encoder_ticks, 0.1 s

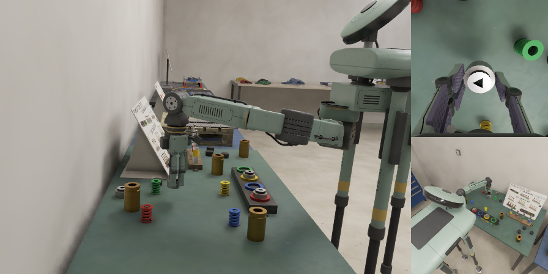R joints -53 101 87 82 -100 -95 -47, 798 111 82, 0 0 -100, 29 -96 0, 46. Torso joints 606. Base. Camera 806 1280 485, -9 -97 -22, -100 8 5
1450,3192,3035,2980,914,972,1517,46,606,0,0,2048

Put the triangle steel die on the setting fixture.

1402,3225,2997,3061,873,945,1451,37,606,0,0,2048
